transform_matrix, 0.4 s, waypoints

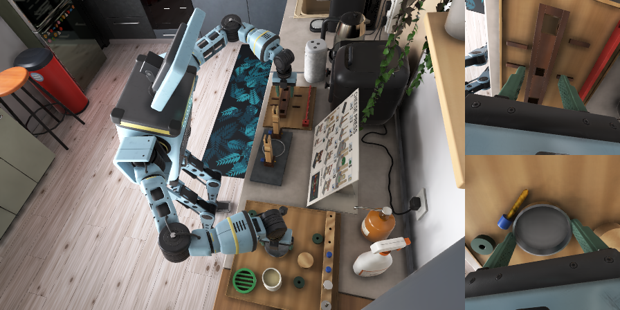R 508 -438 928, 1 0 -100, 100 -9 1, 93. L 526 307 976, 0 -1 -100, 99 -12 0, 57. Base. Camera 570 -783 2028, -21 55 -81, 98 12 -17
right matrix: 0.094 0.996 0.005 0.508 0.996 -0.094 -0.002 -0.438 -0.001 0.006 -1.000 0.928; gripper: 0.093
left matrix: 0.120 0.993 -0.003 0.526 0.993 -0.120 -0.010 0.307 -0.010 -0.001 -1.000 0.976; gripper: 0.057
base: 0.000 0.000 0.000

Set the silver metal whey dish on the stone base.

right matrix: 0.085 0.996 0.001 0.508 0.996 -0.085 -0.009 -0.437 -0.008 0.001 -1.000 0.947; gripper: 0.088
left matrix: 0.130 0.992 0.001 0.526 0.992 -0.130 -0.008 0.307 -0.008 0.002 -1.000 0.976
